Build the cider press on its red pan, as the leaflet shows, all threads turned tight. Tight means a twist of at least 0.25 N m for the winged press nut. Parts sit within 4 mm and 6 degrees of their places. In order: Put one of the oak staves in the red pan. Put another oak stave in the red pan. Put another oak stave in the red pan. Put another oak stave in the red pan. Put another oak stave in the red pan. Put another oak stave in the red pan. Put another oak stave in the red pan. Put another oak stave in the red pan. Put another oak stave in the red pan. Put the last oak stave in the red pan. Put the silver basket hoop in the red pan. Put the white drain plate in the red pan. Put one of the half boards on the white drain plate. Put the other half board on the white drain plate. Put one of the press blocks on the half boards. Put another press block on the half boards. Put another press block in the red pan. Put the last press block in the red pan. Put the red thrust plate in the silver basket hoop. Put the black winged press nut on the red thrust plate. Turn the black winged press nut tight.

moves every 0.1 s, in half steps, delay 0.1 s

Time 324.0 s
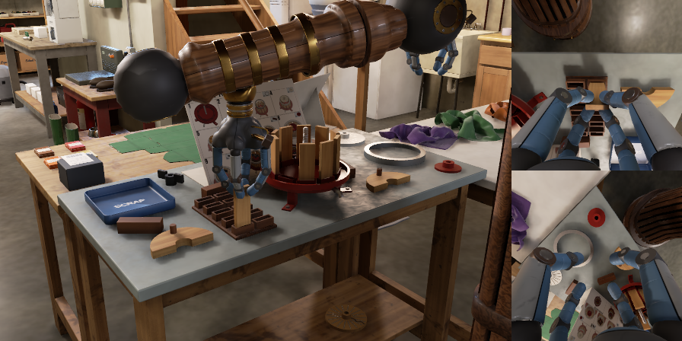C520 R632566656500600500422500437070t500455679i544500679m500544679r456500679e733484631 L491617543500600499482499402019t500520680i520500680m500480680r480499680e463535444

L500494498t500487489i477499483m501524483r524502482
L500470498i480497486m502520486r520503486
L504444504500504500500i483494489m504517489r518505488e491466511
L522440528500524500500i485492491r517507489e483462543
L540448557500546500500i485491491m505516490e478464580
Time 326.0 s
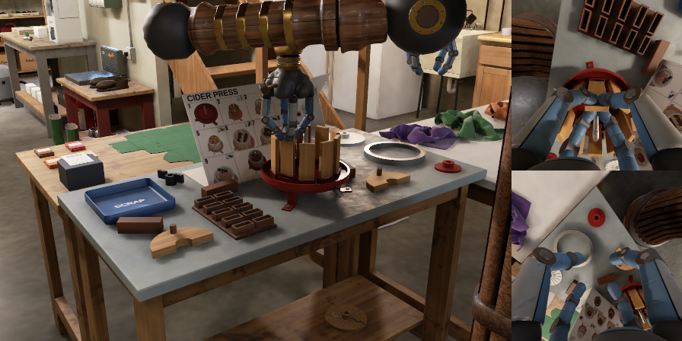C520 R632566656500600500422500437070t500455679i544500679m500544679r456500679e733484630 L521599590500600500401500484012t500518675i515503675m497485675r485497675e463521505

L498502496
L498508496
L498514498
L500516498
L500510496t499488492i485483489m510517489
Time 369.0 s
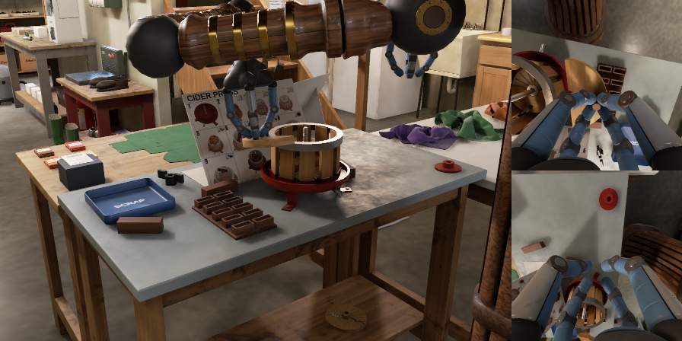C520 R613566641500600501480501402030t500475679i525500678m500525679r475500679e717506646 L502589573512597481506480402010t500514679i515500679m500484679r484499679e459525487

L572462549483430509500e518468585
L574464549481430511500
L574468549481432513500
L574472549483432513500
L574476547481434513500i488499493m500514492r512502493e534470578
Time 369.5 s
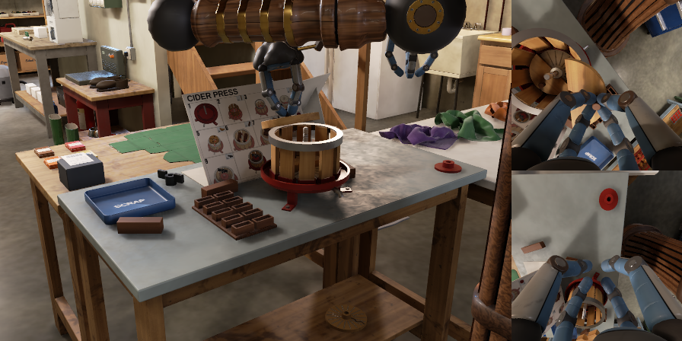C520 R614566641500600501480501402030t500475679i525500678m500525679r475500679e717506646 L522579587517595473566469432010t500514679i515500679m500484679r484499679e465517512

L570486545481436513500e538474577
L557506538485444513500e535488562
L542526527489458511500
L521534510494478504500
L506532500498492500500
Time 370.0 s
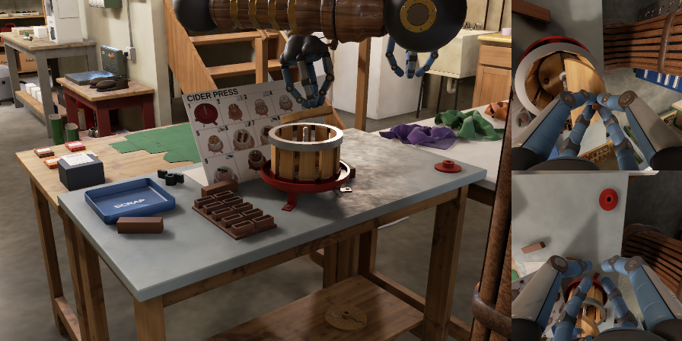C520 R614566641500600501480501402030t500475679i525500678m500525679r475500679e717506646 L540578599521592468595472483010t500514679i515500679m500484679r484500679e474512530

L498518496
hold
hold
hold
hold
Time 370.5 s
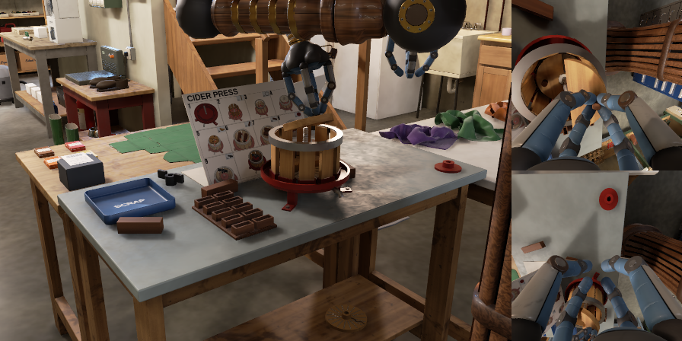C520 R613566641500600501480501402030t500475679i525500678m500525679r475500679e717506646 L541583600522592467595472487010t500514679i515500679m500484679r484500679e474515531

hold
L496500494
hold
hold
hold
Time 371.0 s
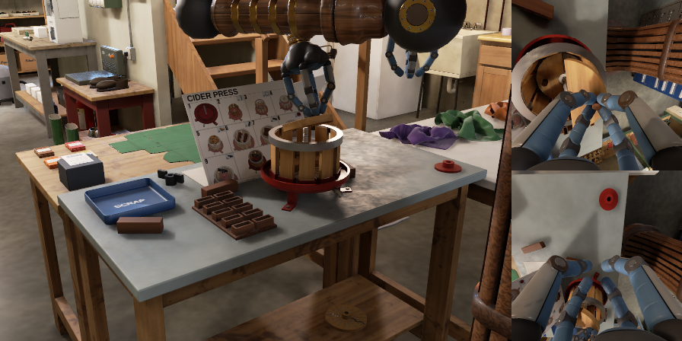C520 R614566641500600501480501402030t500475679i525500678m500525679r475500679e717506646 L540583599522592467595472487010t500514679i515500679m500484679r484500679e474515531

L502530498
L504566498502500502500
L502590498r512500494e506546506
L500594498e509544507
L500580498500498500500
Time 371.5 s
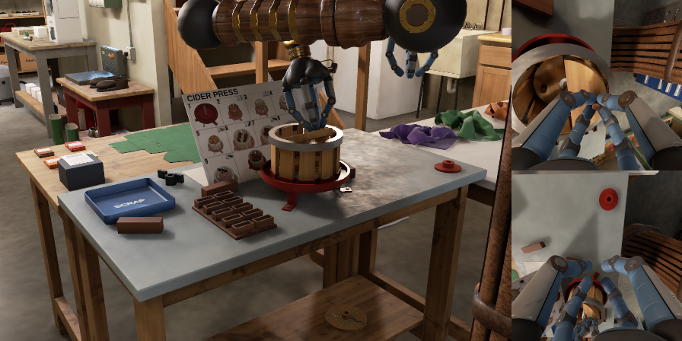C520 R614566641500600501480501402030t500475679i525500678m500525679r475500679e717506646 L541596600521592468595473487010t500514679i515500679m500484679r484500679e475522531

L502560496
L502550496502500500500
L500542496
L500526496498500498500
L500514498492500495500
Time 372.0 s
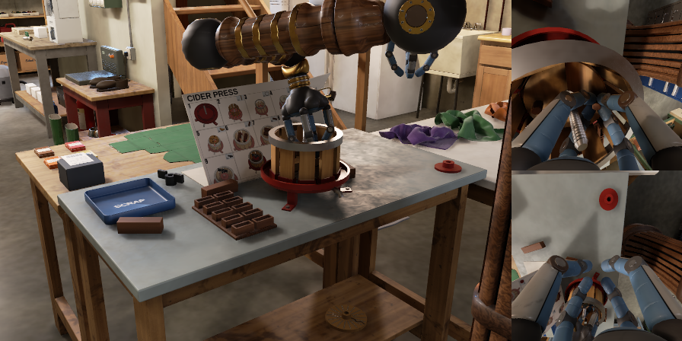C520 R614566641500600501480501402030t500475679i525500678m500525679r475500679e717506646 L541614599522592468595473487010t500514679i514500679m500484679r484499679e476532531

L500508498489500493500
L500510498489500493500e513512515
L500512498489500493500e515514517
L498512496489500493500i490498495m502512494e515516515
L500512496489500493500e515518513
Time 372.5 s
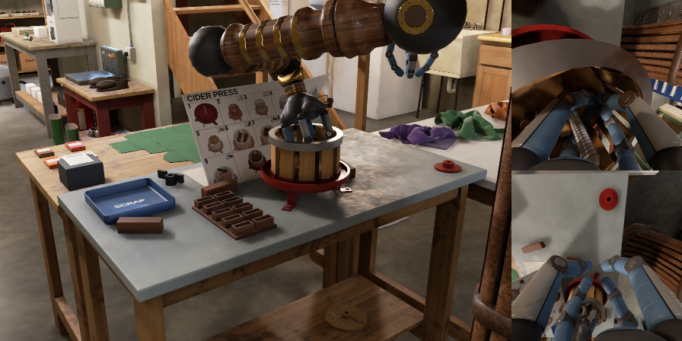C520 R614566641500600501480501402030t500475679i525500678m500525679r475500679e717506646 L541617599528587459593465490010t500515680i513501678m499486678r483500680e479536534

L502512494489500493500t500492496i494498497m502507497r511500494e515516515
L502508494492500495500t500497498i498499499m501502499r504500498
L502502494t500499499i501499500m500499500r501500499
Lt500500499i502499500m500497500r500500499
Lt500500499i503499500m500497500r500500499
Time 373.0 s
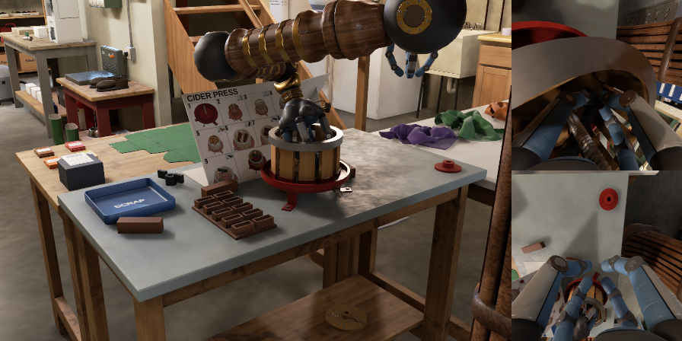C520 R614566641500600501480501402030t500475679i525500678m500525679r475500679e717506646 L542619598532582453591460493012t500518681i513502678m498486677r480500681e481538536

L500498496t500501499i503500500m500497500r499500499
Lt500505499i507500501m501493501r496500499
Lt500508499i510499501m501490501r493500499
L500494498502500502500t500506499i508499501m501493501r496500499
L496474502511500507500t500502499i506499501m501495501
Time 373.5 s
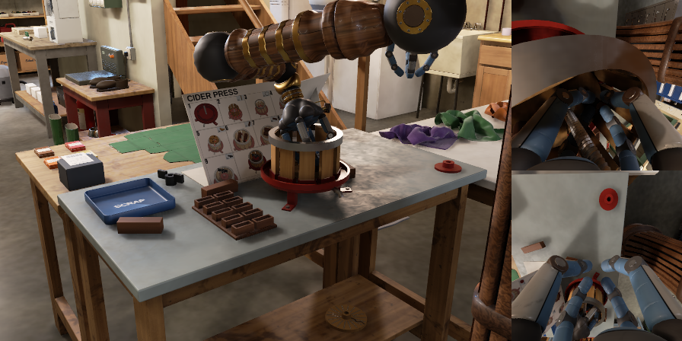C520 R614566641500600501480501402030t500475679i525500678m500525679r475500679e717506646 L542619598532582453591460493023t500523680i519501678m499480678r477500679e481538536

L493448509521500512500m501498501
L492420507534500522500
R500498496500500500500 L496404500544500531500e459408459
L500402494546500531500e465404461
L503414492538500523500e478420470
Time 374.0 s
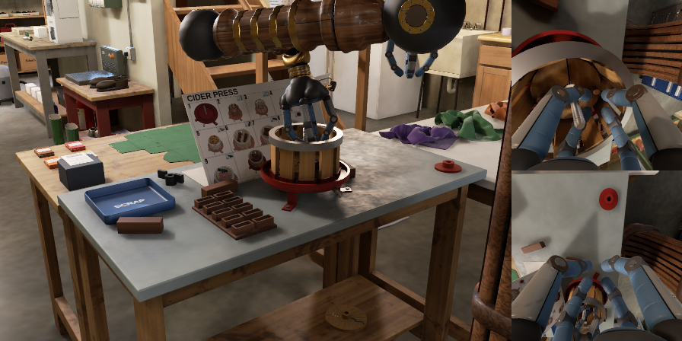C520 R613566641500600500480500402030t500475679i525500678m500525679r475500679e717506646 L540604601516596475597480485030t500525679i525500679m500475679r475500679e474523530

L502450494521500512500
L500484498
hold
hold
L474482500500498500500t500503500i503500500m500497500r497500500
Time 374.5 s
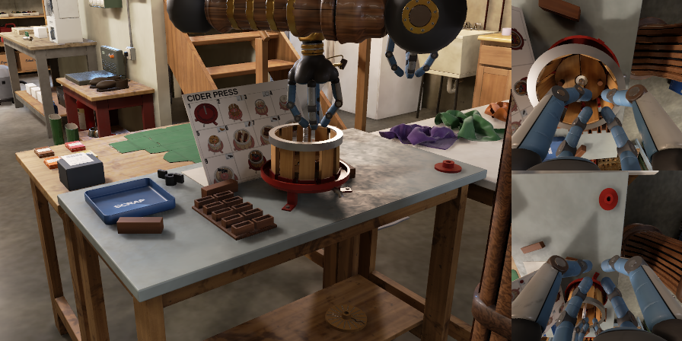C520 R613566641500600500480500402030t500475679i525500678m500525679r475500679e717506646 L540592601505600493598494483030t500525679i525500679m500475679r475500679e471512525

R502496494 L446468502500498502500t500508500i508500500m500492500r492500500
L416476502502498502500t500513500i513500500m500487500r487500500
L394492506502496502500t500516500i517500500m500483500r483500500e479496455
L382504507502496502500e481500457
L380512509504498504500e483506459
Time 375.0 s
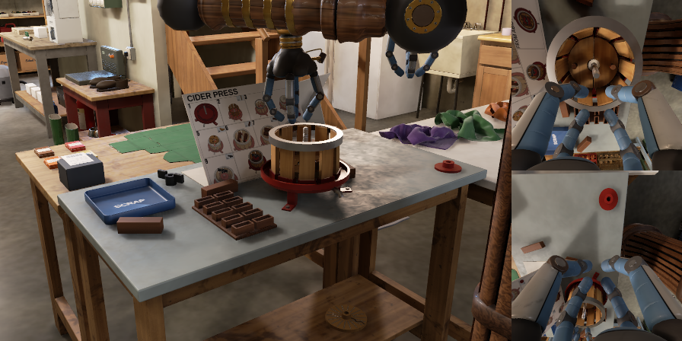C520 R614565641500600501480500402030t500475679i525500678m500525679r475500679e717506646 L522588602504600494599495485054t500538679i536500679m500464679r464500679e467509516

L384520509504498504500e485514463
L388528506504498504500e490514473
L394542506504498504500
L402560505504496504500
L418580506
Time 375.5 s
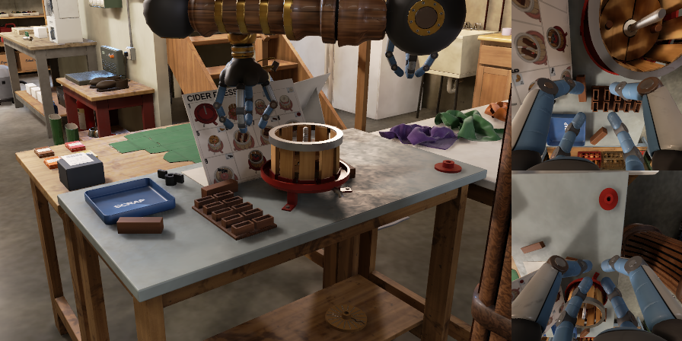C520 R614566641500600500480500402030t500475679i525500678m500525679r475500679e717507645 L490595605502600497599497487068t500544679i544500679m500456679r456500679e463513506

L436598503502498504500e504552504
L456608501e506552504
L472606500504500504500e508556505
L488590499
L498566498
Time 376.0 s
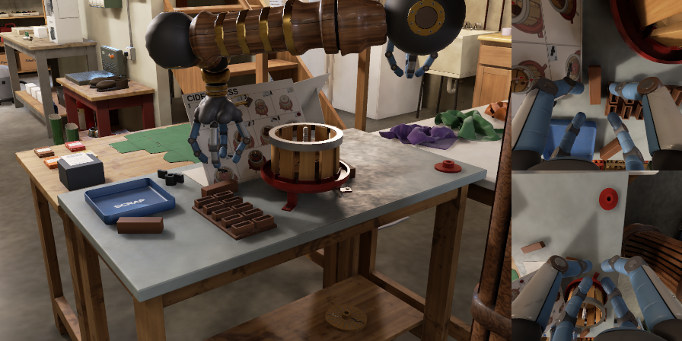C520 R613566641500600500480500402030t500475679i525500678m500525679r475500679e717506645 L473622606501600499599499489069t500544679i544500679m500456679r456500679e463527505

L502536498
L502510500
hold
hold
hold
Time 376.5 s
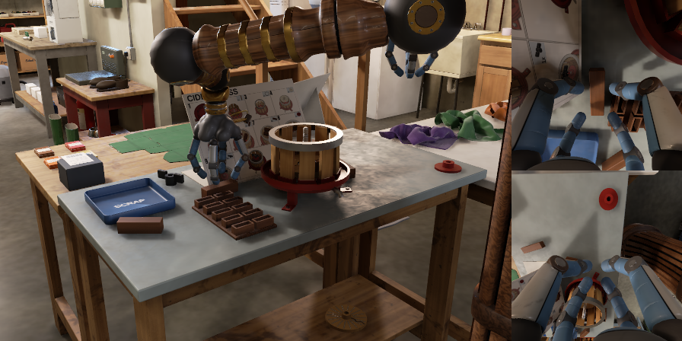C520 R614566641500600500480500402030t500475679i525500678m500525679r475500679e717506645 L473631607500600500599500489069t500544679i544500679m500456679r456500679e465533506

hold
L502504496500496500500
L502512496
L502528496502498500500
L500538498t500498500i498500500m500503500r503500500e506518506
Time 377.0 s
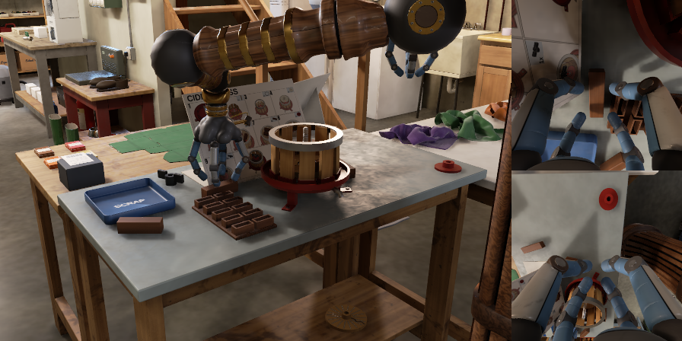C520 R614566641500600500480500402030t500475679i525500678m500525679r475500679e717506645 L473634606500600500600500490069t500544679i544500679m500456679r456500679e465534506

L500526496t500492500i492500500m500508500r508500500e507514510
Lt500489500i488500500m500512500r512500500e505508508
Lt500489500i488500500m500512500r512500500
L500498498t500492500
Lt500499499i497500498m500503498r503500498
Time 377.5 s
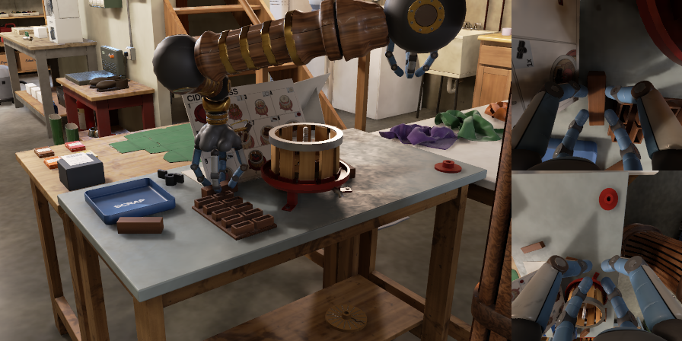C520 R614566641500600500480500402030t500475679i525500678m500525679r475500679e717506645 L473638606500600500600500491048t500534679i535500679m500466680r466500680e465537506

Lt500497497i493501495m499507495r507499495
hold
L500494498t500496498i494502497m498505497r506498497
L500478498i496503498r505497498
L502456496i496503499m498504499
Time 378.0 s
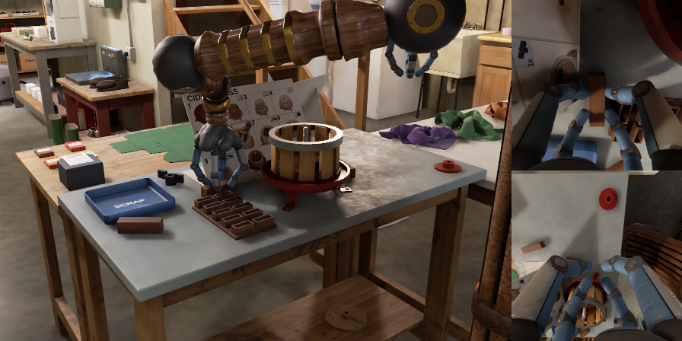C520 R613566641500600500480500402030t500475679i525500678m500525679r475500679e717506645 L473638606500600500600500491046t500534678i533499677m501468677r468501677e465537506

L504430496498508502500e492458501
L506406498498516504500e493444509
L514388499496524502500e495438510
L522380496494532502500i495504498m497505498e497430512
L536382497494540504500e501428520
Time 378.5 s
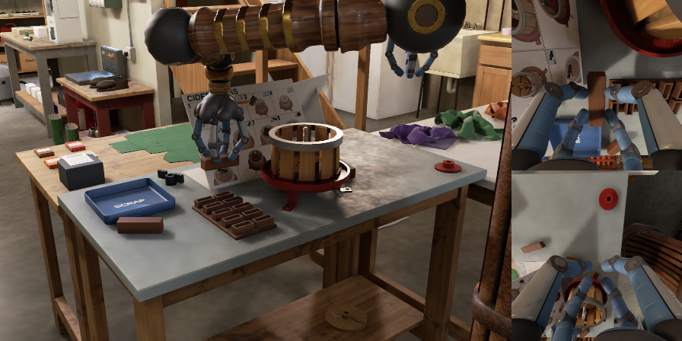C520 R613566641500600500480500402030t500475679i525500678m500525679r475500679e717506645 L475614606498600499597502476046t500533678i533499678m501467678r468501677e463524505

L550388496492548507500
L568402495488558507500e515434539
L582420496484566507500t500496498i496505498m496505498e520444547
L590444495482568505500e524456552
L592464495482568505500e529468560
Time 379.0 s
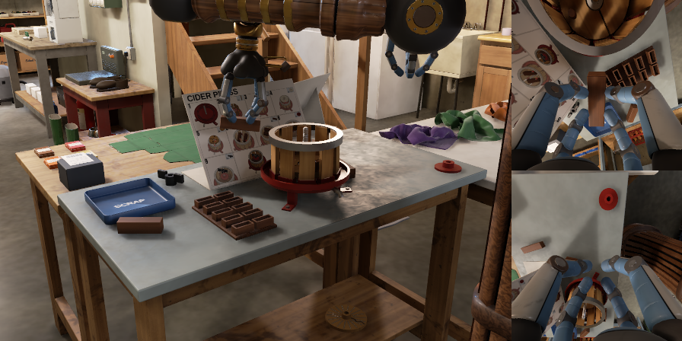C520 R614565641500600500480500402030t500475679i525500678m500525679r475500679e717506645 L492587606489599493571503429046t500533678i533499677m501467678r468501677e465505511

L594480493480568503500e533482566
L594486493480568501500m495504498r504496498e535486566
L594492493478568502500e539494569
L590494493478566502500e543496571
L578502494480556500500e543500565
